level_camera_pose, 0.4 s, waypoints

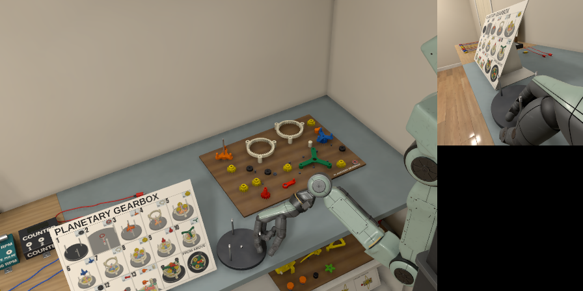R 53 1231 971, -24 77 -59, -93 1 38, 5, tips 19 39 149, 21 73 150, 7 53 90, -13 49 79. Base. Camera 1271, -5 64 77, 100 8 0
R513808493476577441407501538005t500500500i500500500m500500500r500500500 B500500500

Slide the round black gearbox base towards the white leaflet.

R516808492476577440407500537000i500490498m500500499
